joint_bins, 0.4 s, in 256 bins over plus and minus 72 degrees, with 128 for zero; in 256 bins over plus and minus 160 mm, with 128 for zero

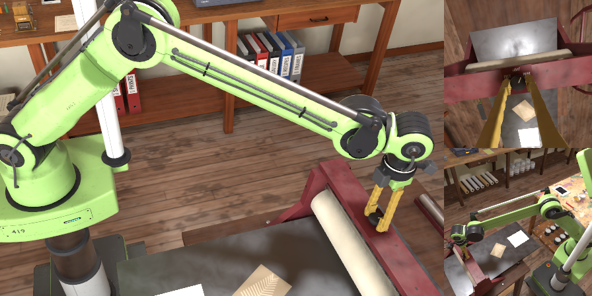R joints -61 46 110 -1 89 148, 480 781 1070, 0 0 -100, 100 5 0, 32. Torso joints 314. Camera 975 238 1864, -70 22 -68, 28 96 2

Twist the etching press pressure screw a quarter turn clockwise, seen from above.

128 128 128 128 128 128 126 128
